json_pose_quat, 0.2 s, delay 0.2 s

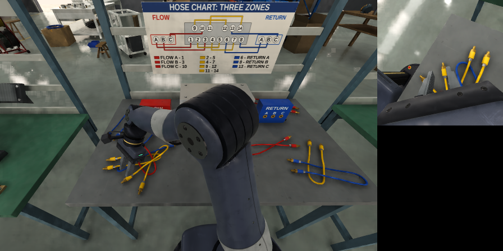R 318 389 74, -37 33 -87, 69 72 -2, 32. Base. Head 0 44. Camera 23 155 585, 72 0 -69, 0 -100 0
{"arm": {"position": [0.318, 0.389, 0.074], "rotation": [0.240, -0.361, -0.897, -0.088], "gripper": 0.032}, "base": [0.000, 0.000, 0.000], "head": [-0.002, 0.762]}

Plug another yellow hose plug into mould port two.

{"arm": {"position": [0.316, 0.392, 0.073], "rotation": [0.243, -0.352, -0.900, -0.090]}, "head": [-0.004, 0.763]}
